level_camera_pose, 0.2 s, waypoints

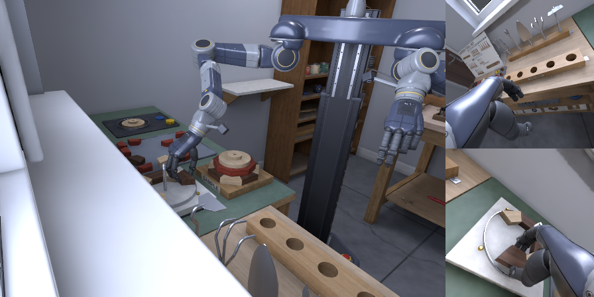R -106 466 799, -1 100 0, -83 0 -57, 33, tips 14 23 124, 25 71 125, 7 71 125, -10 43 55, -22 42 51. L 415 300 640, 0 100 0, 50 0 87, 52, tips 15 -14 124, 24 -80 125, 7 -80 125, -10 -40 66, -22 -39 60. Base. Camera 533, 2 42 91, 100 -4 0
R473617450499600500417500443033t500500500i500500500m500500500r500500500l500500500 L604575410500600500550500587052t500500500i500500500m500500500r500500500l500500500 B500500500

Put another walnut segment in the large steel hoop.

R474619450500600500417500444019t504539484i497479494m498480492 L604575410500600500550500587051r500499500l500500501
